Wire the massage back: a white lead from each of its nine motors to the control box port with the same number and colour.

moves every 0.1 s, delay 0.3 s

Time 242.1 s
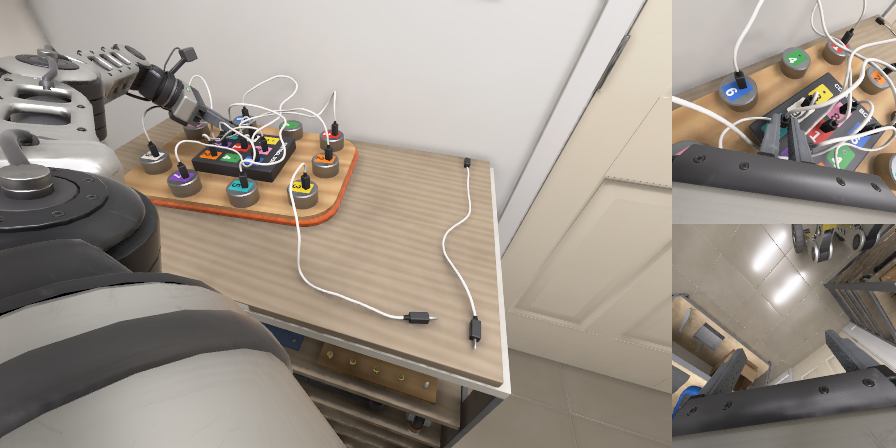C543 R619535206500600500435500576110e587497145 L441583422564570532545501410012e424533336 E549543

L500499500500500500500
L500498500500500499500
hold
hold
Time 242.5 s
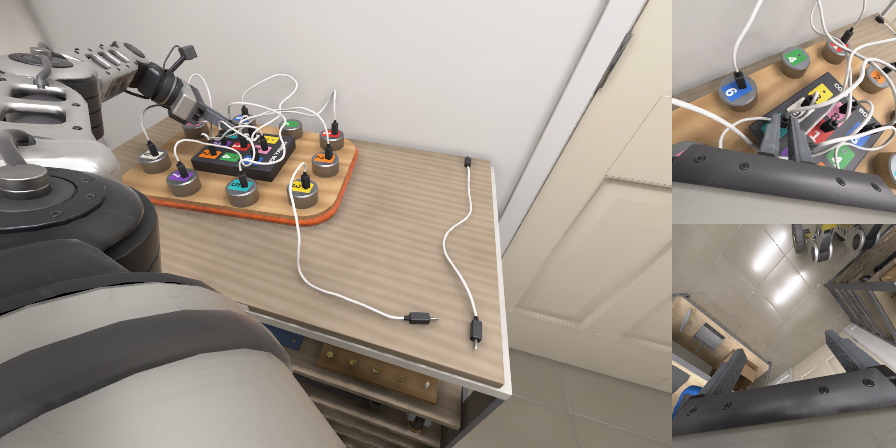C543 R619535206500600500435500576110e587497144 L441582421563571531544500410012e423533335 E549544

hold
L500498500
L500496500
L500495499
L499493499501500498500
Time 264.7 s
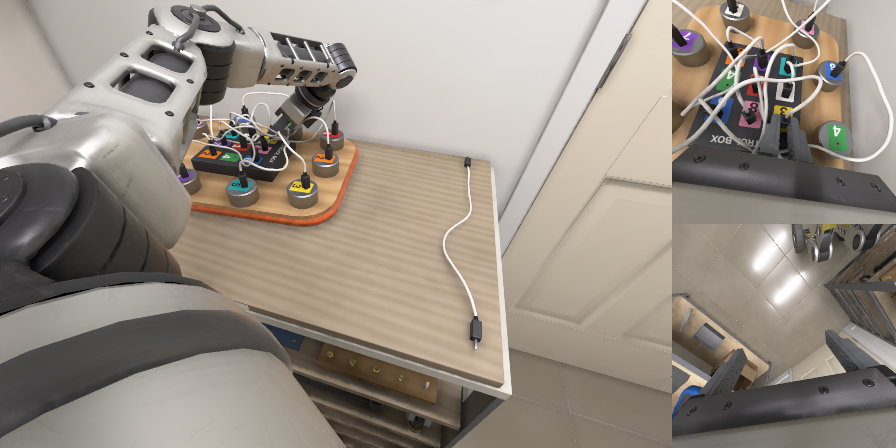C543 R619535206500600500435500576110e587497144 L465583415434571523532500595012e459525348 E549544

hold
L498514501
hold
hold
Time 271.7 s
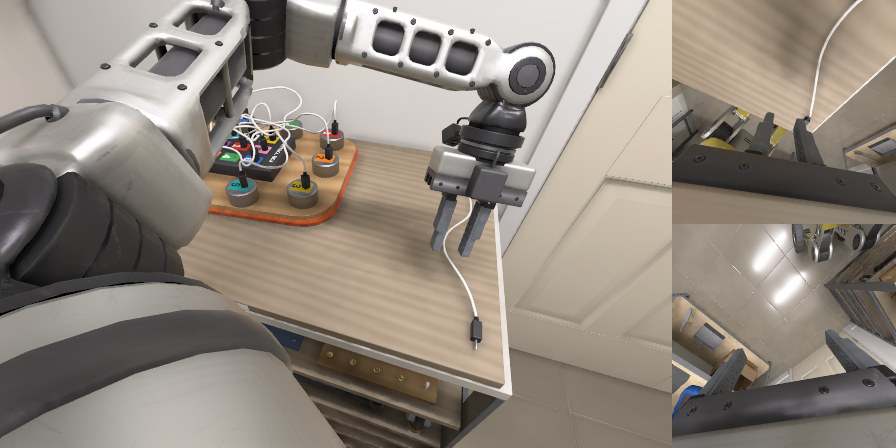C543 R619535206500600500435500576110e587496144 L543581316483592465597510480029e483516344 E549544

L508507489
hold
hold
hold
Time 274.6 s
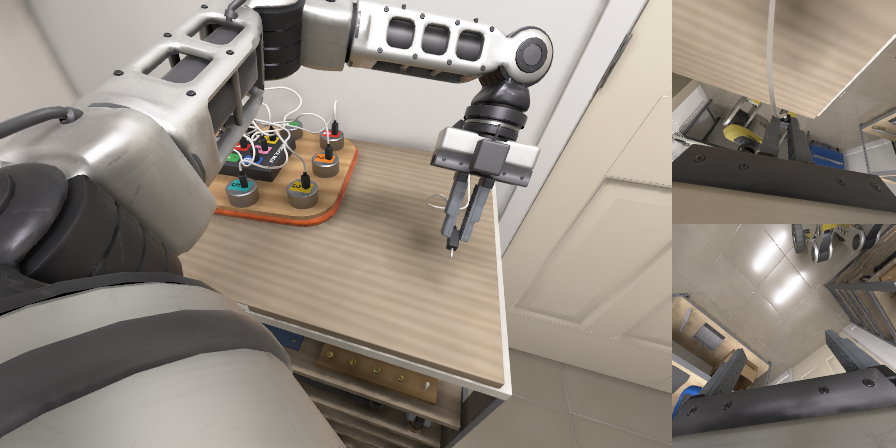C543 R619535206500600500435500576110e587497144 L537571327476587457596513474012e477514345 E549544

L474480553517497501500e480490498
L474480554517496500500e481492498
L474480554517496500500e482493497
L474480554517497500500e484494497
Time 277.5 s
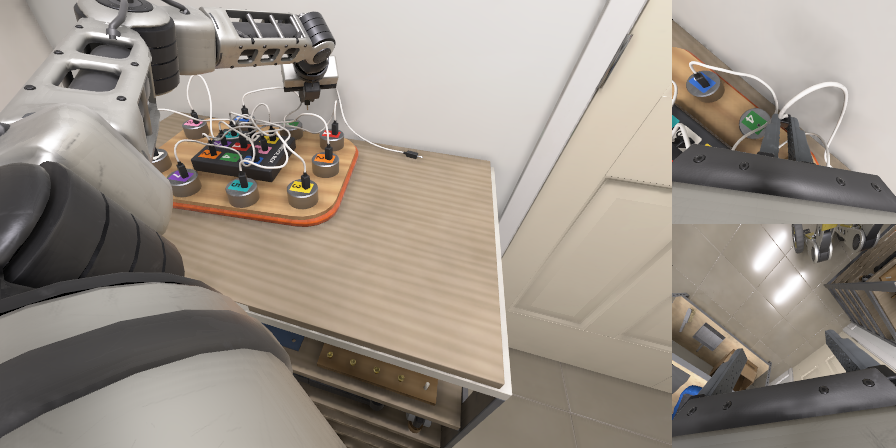C543 R619535206500600500435500576110e587497144 L485572437487572568598500519012e446522345 E549544

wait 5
L499509499501500500500
L498517499502500501500
L497519499502500501500
L496516499
L494510499
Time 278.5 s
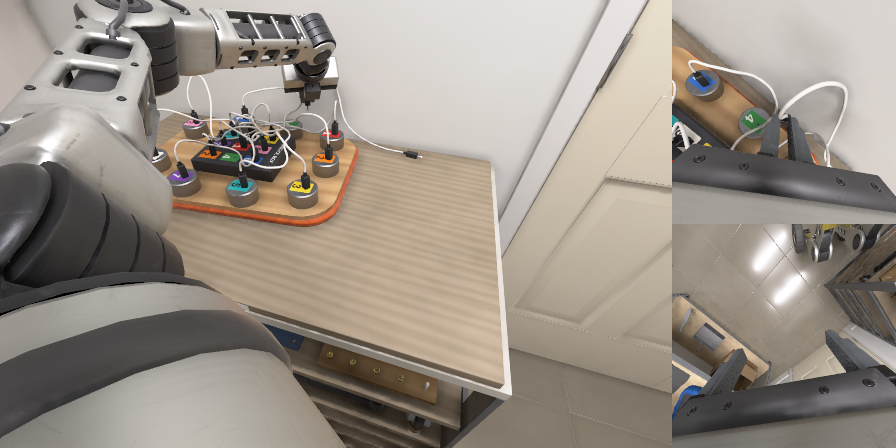C543 R619535206500600500435500576110e587497144 L485574436487571569598500519012e445523345 E549544

L492503499
L491500498
L490499498
L490500498
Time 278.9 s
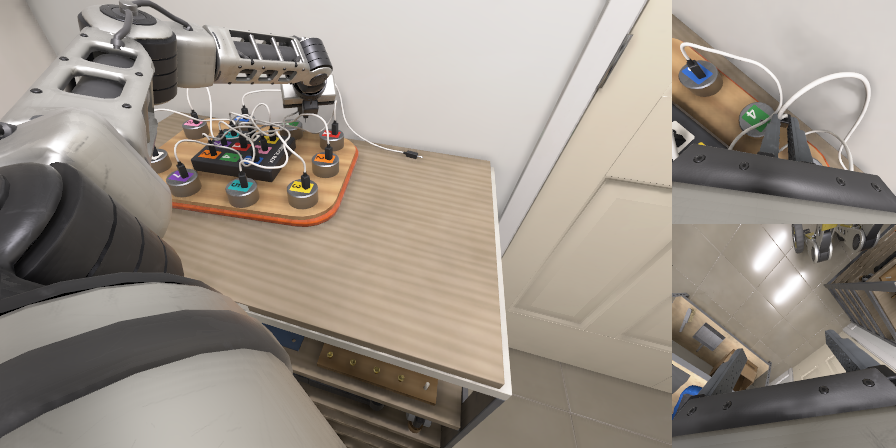C543 R619535206500600500435500576110e587497144 L483580436486570570598500519012e444525344 E549544

L491500499
L491500499
L491500499
L494500499
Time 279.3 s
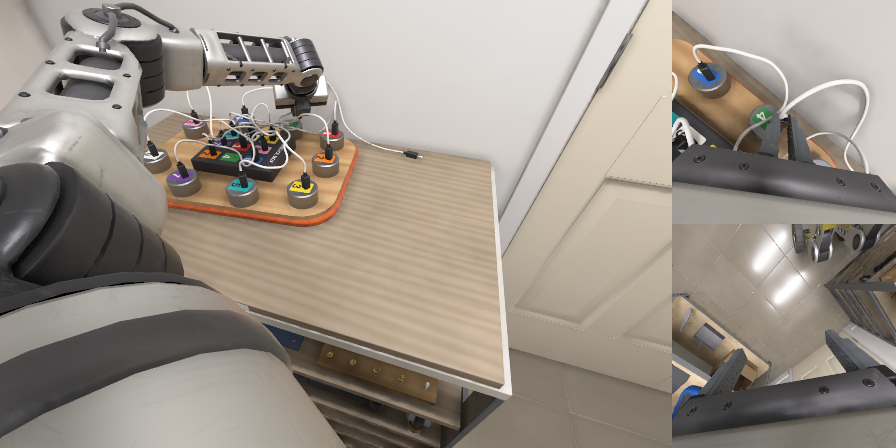C543 R619535206500600500435500576110e587497144 L478580435486570570598500519012e440525343 E549544

hold
L500501500
L500503500
L500505500
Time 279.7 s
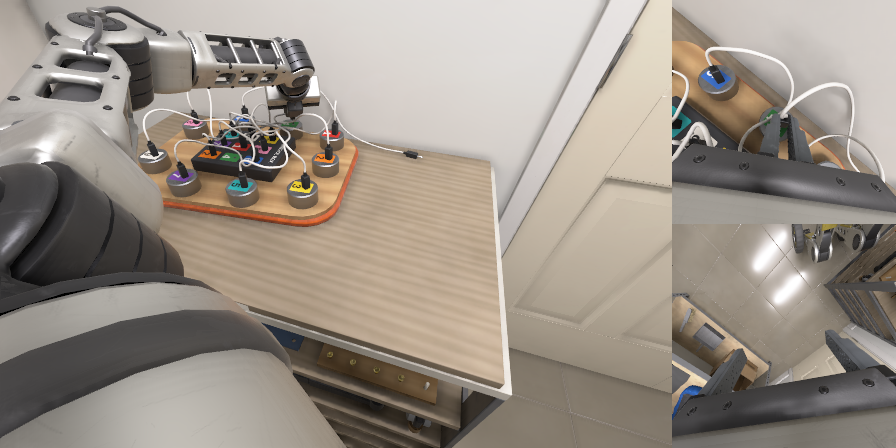C543 R619535206500600500435500576110e587497144 L475580435486570570598500519012e438526342 E549544

L500506501
L500506502
L499506502
L499506502499500500500
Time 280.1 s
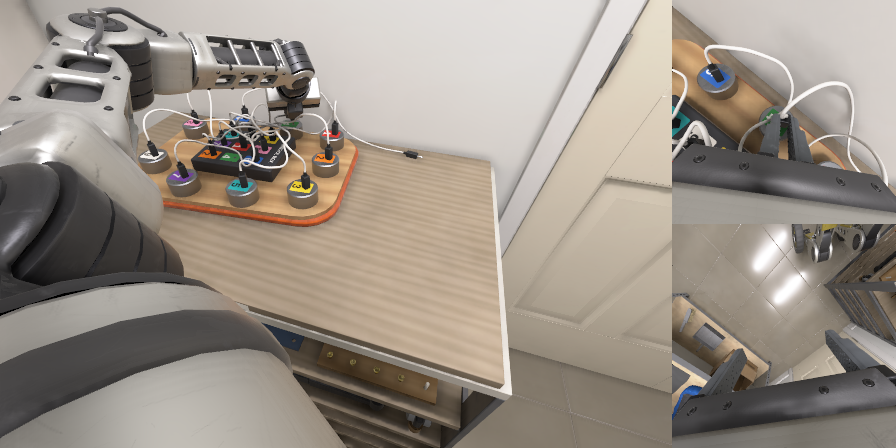C543 R619535206500600500435500576110e587497144 L475581435486570570598500519012e438526343 E549544

hold
hold
L499507501
L499511501499500499500
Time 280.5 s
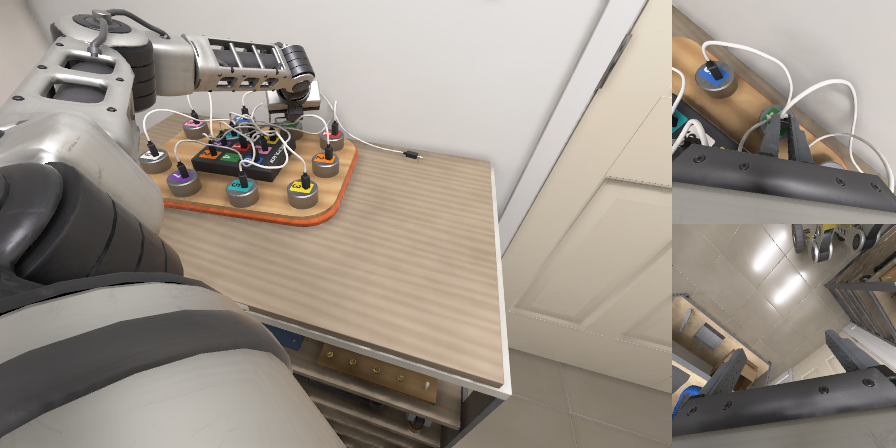C543 R619535206500600500435500576110e587497144 L475582435486571569598500519012e439526343 E549544

L499514501
L499516502498500500500
L499515502
L499513502497500500500
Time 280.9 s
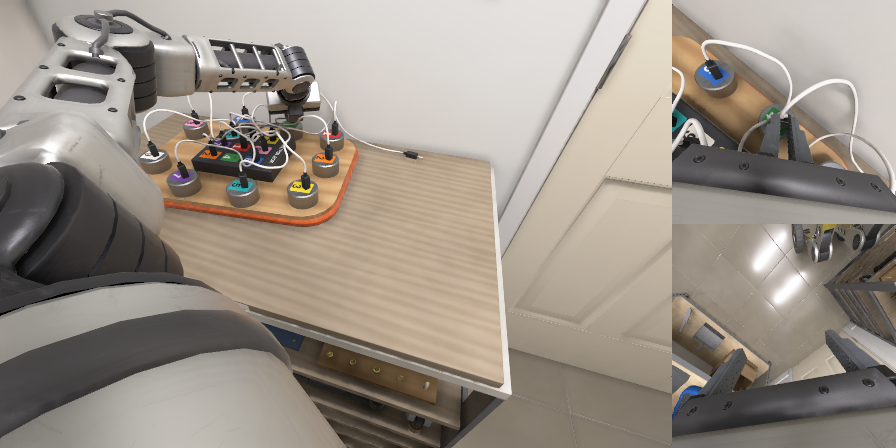C543 R619535206500600500435500576110e587497144 L475583435487571570598499519012e439527343 E549544

hold
L499514503
hold
hold
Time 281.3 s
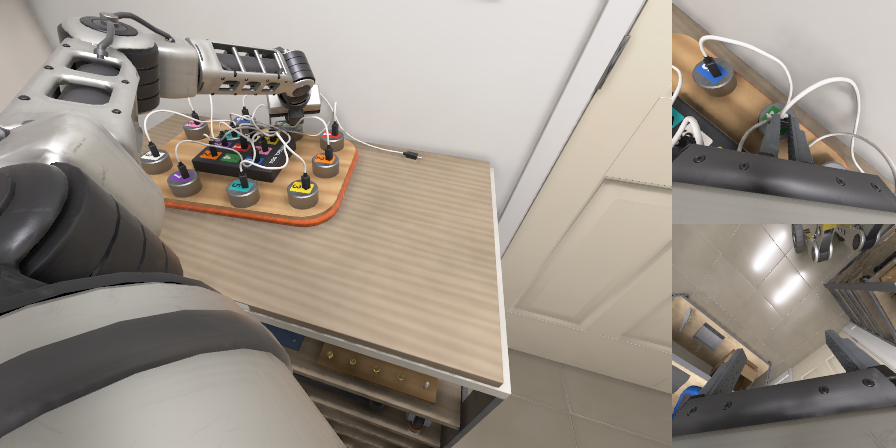C543 R619535206500600500435500576110e587497145 L476584436486571569598500520012e439527344 E549544

hold
L499510502499500500500
L499506501500500500500
L499503500
L500500500500500500500
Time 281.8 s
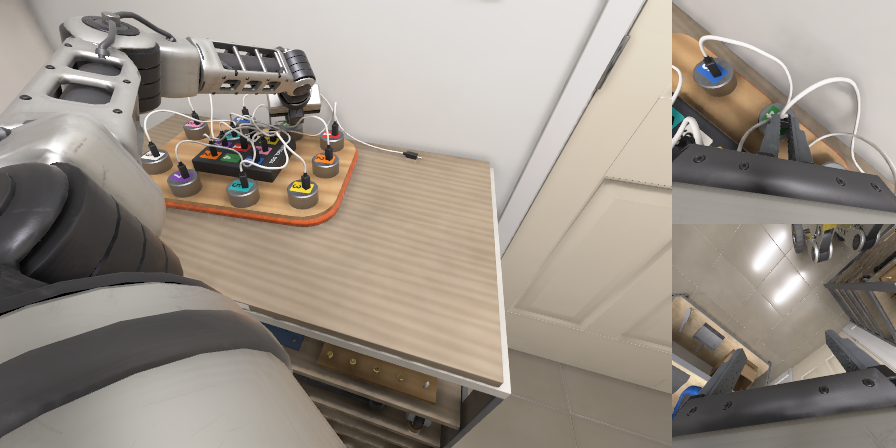C543 R619535206500600500435500576110e587497145 L476584436486571569598500520012e439527344 E549543

L500499500
L500498499
hold
L500498499501500500500
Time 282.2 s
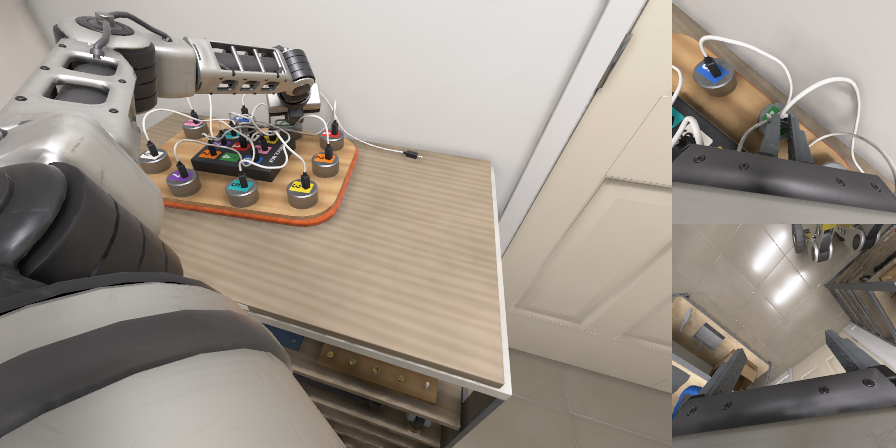C543 R619535206500600500435500576110e587497144 L475583435486570570598500520012e439527343 E549544

hold
hold
L500498499500500500511
hold
hold
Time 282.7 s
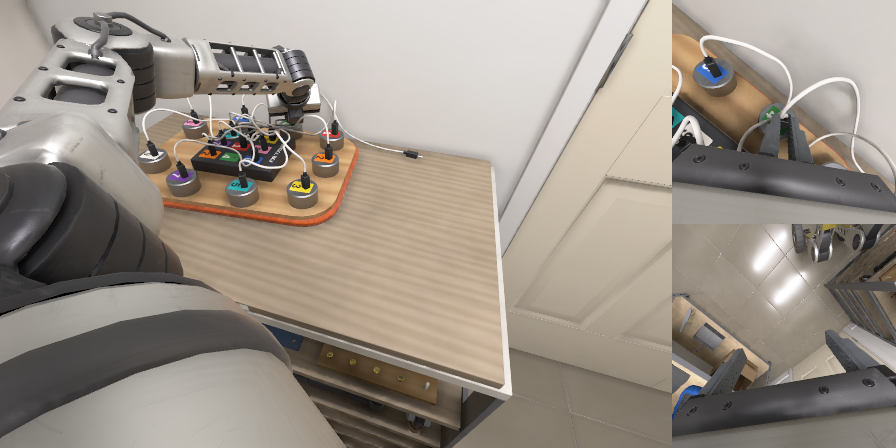C543 R619535206500600500435500576110e587496144 L475583435486570570598500520012e438527342 E549544

hold
L500499499499500500500
L501491494493500499500
L502481487487500497500
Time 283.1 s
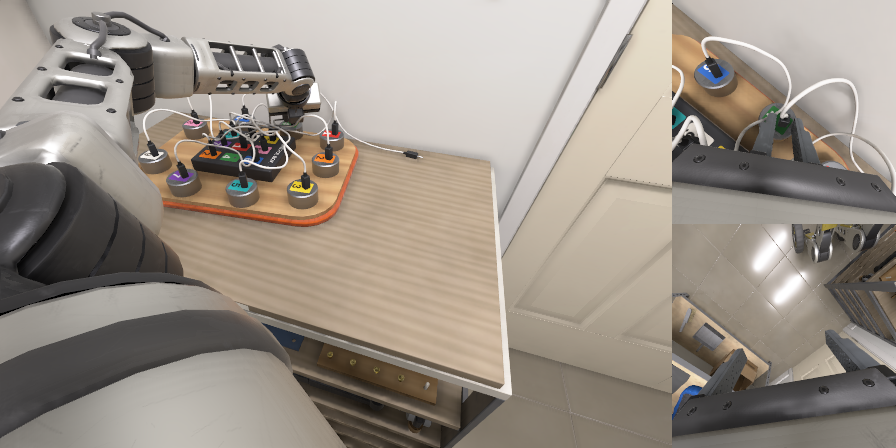C543 R619535206500600500435500576110e587497144 L475583435486570570598500520023e438527343 E549544

L504471482482500496500
L505464479480499495500
L506455483484495491500
L506448489489491487500
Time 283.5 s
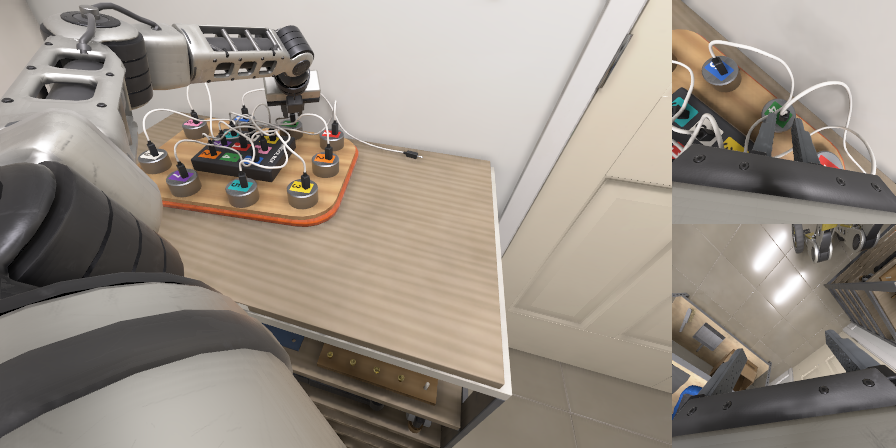C543 R619535206500600500435500576110e587497144 L476575430489581557598500520023e437524342 E549544

L506444494493486484500
L508444497496482483511
L519455498496479481500
L533471497495478480500
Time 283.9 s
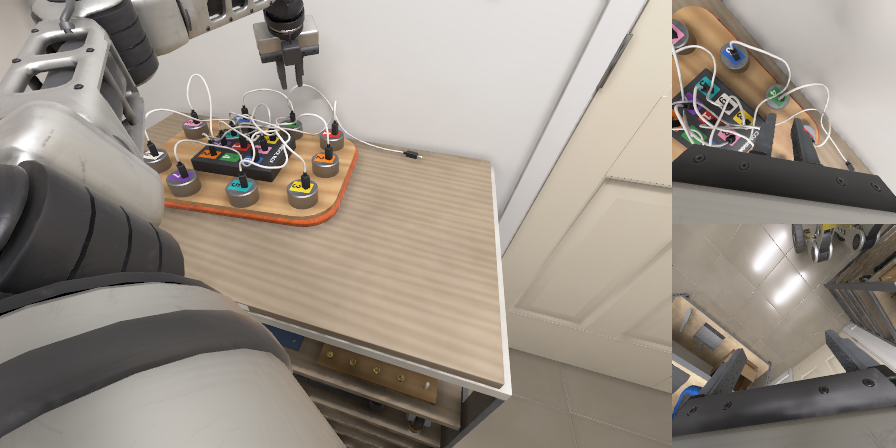C543 R619535206500600500435500576110e587497144 L479553424499592540594487533023e441518343 E549544

L544495496494479481500e520493503
L550517495494480482500e515501504
L551529495493480482500
L551532495492481483500
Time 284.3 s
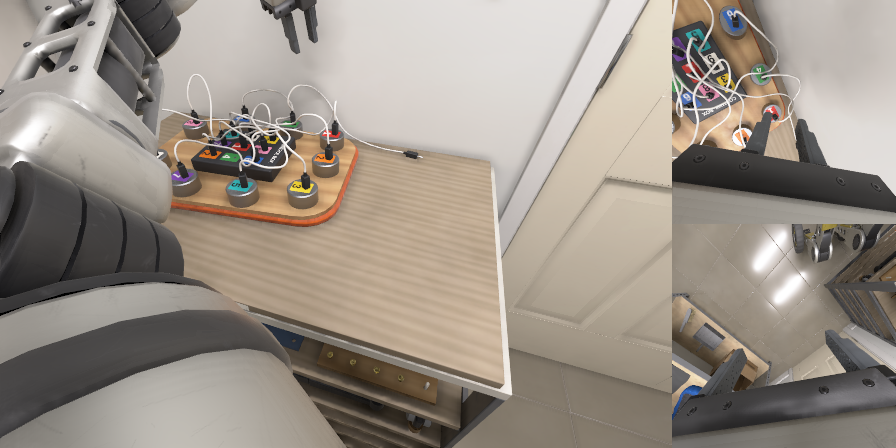C543 R619535206500600500435500576110e587497144 L492541422514593535571466561034e449512344 E549544

L551533495492481483500
L549534495491481483500
L544536495490482484500
L539537496490483485500
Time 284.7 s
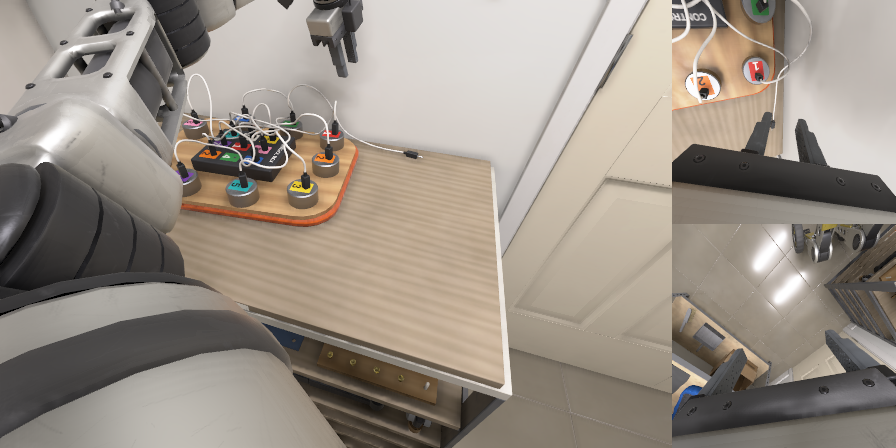C543 R619535206500600500435500576110e587497144 L514554420528591530540460582034e456517346 E549544

L536539497489483485500
L533541496489484485500e515519502
L530540497490485487500e516518501
L526536498490486489500
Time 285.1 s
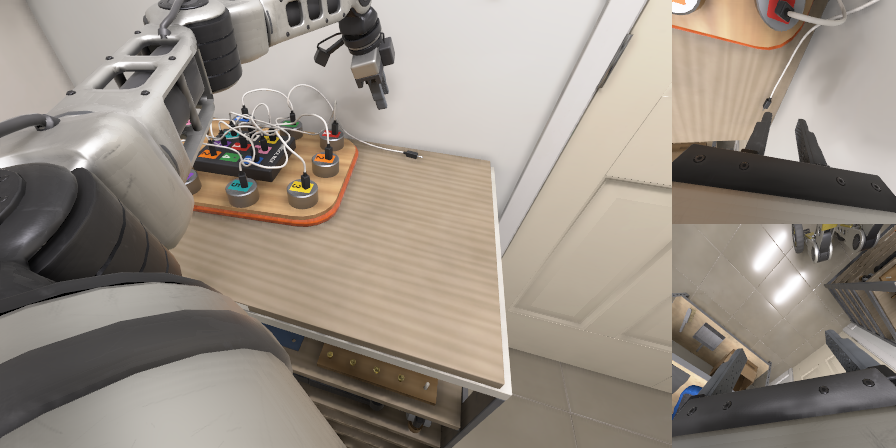C543 R619535206500600500435500576110e587497144 L532570418541588525508469595034e464525348 E549544

L522528497492490491500
L515521498494493493500
L508510499497496496500
L502503500
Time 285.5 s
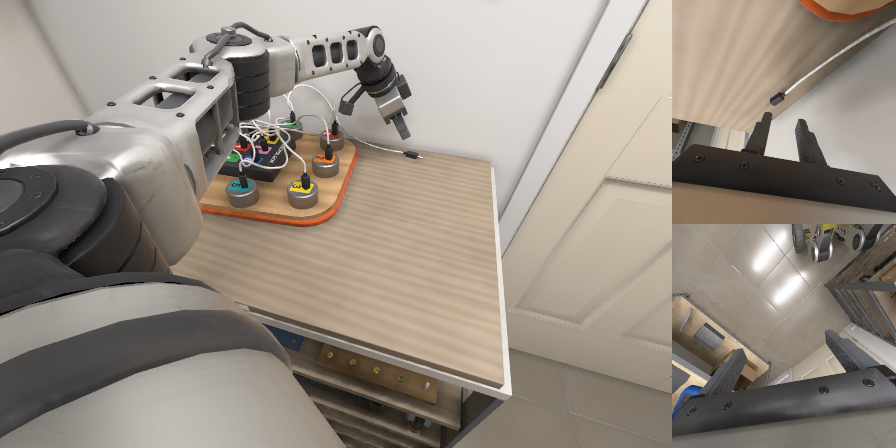C543 R619535206500600500435500576110e587497144 L544586416551583522484484598034e472533348 E549544

hold
hold
L500500500
hold
L501501500500501499500
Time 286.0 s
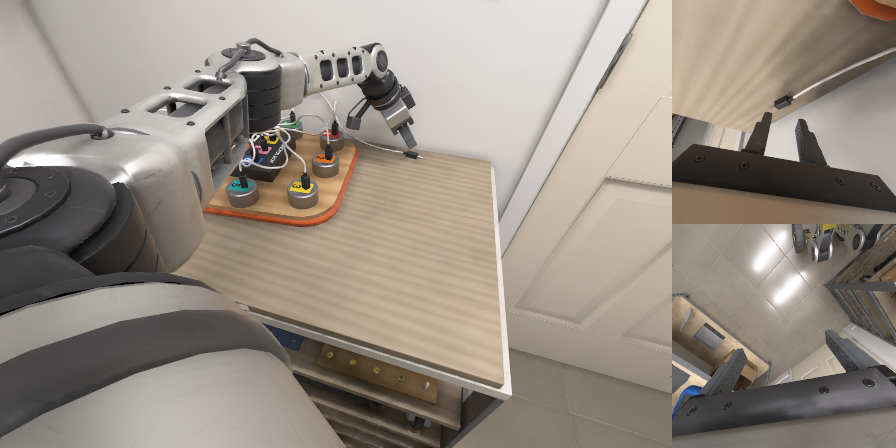C543 R619535206500600500435500576110e587497144 L546589416553582521481487597034e473535347 E549544

L506507501501503494500
L511513503502505489500
L509516503502505489500
L506515503501504492500
L504513501
L502512500
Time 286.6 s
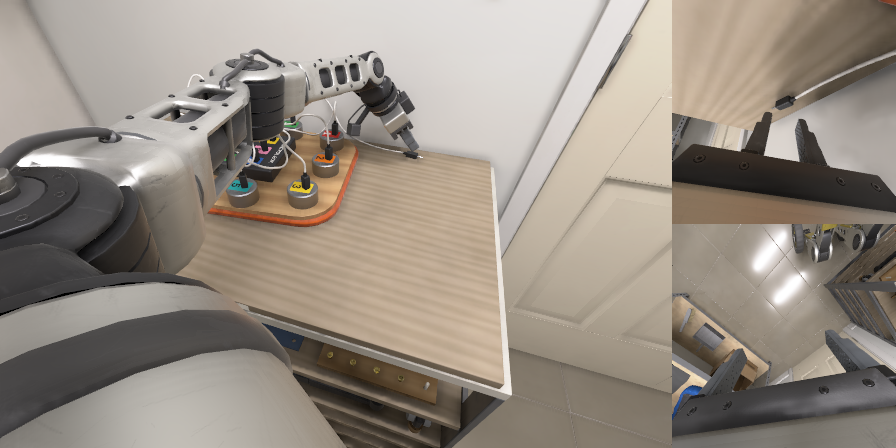C543 R619535206500600500435500576110e587497144 L549592417563576519484488598034e475541346 E549544

L500507500
L499503500500500500466
hold
hold
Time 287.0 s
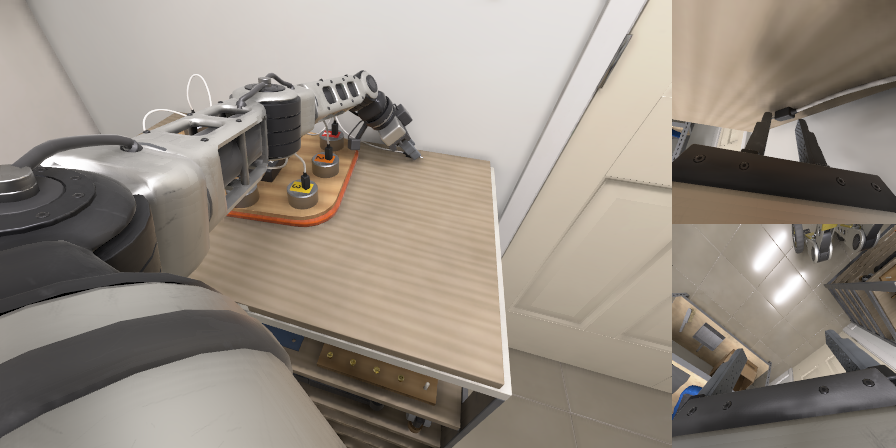C543 R619535206500600500435500576110e587497144 L550598417567572518486488598034e479544345 E549544

hold
L501497500
L500485499501501500500
L499470497503501502500
